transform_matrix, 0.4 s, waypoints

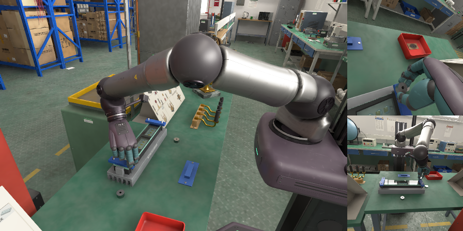R 529 135 914, 0 -1 -100, -71 71 -1, 17, tips 14 29 124, 24 61 126, 6 61 125, -10 42 56, -22 42 51. Base. Camera 258 587 1376, 24 -84 -49, -95 -30 4
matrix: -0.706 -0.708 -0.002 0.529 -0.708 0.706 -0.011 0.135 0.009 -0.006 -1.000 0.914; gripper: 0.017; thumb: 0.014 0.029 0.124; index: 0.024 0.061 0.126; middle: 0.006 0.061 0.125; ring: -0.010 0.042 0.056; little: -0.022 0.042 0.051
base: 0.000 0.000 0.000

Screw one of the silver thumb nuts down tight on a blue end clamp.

matrix: -0.973 0.230 0.002 0.529 0.230 0.973 0.001 0.132 -0.001 0.001 -1.000 0.915; gripper: 0.002; thumb: 0.020 0.047 0.119; index: 0.022 0.052 0.123; middle: 0.006 0.053 0.122; ring: -0.010 0.042 0.057; little: -0.021 0.041 0.051
